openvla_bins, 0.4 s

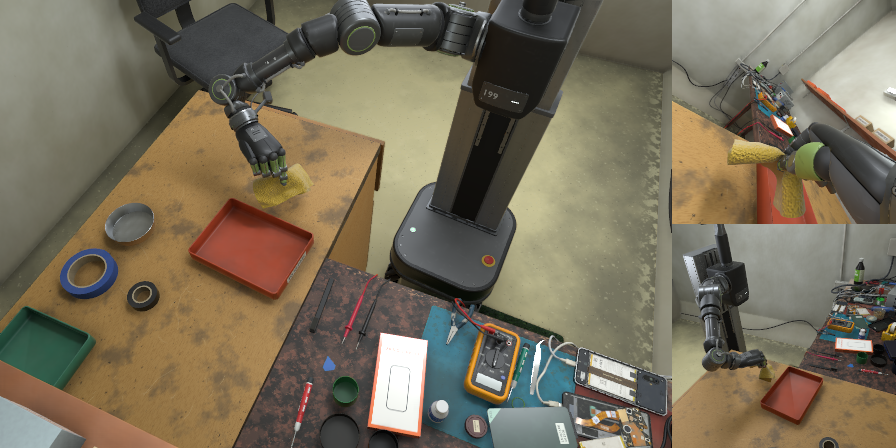R -131 -105 1055, 16 81 56, 58 38 -72, 0, tips 17 55 109, 18 70 113, 6 51 62, -12 47 55, -26 46 51. Camera 924, 0 -56 -83

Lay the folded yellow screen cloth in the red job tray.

114 145 116 124 159 172 1 128 128 128 128 128 128 128 128 128 128 128 128 128 128 128
